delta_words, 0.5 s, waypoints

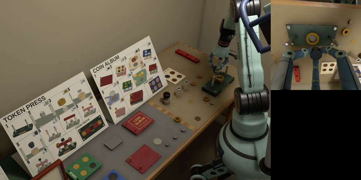R 440 1019 1387, -8 100 -2, -94 -8 -33, 28, tips 0 -22 145, 20 11 146, -19 10 145. Base. Camera 1132, 0 65 76, 100 0 0

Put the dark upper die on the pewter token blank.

R right 25 down 11 near 9 cw 2 close 15t500511495i484492492m515492492
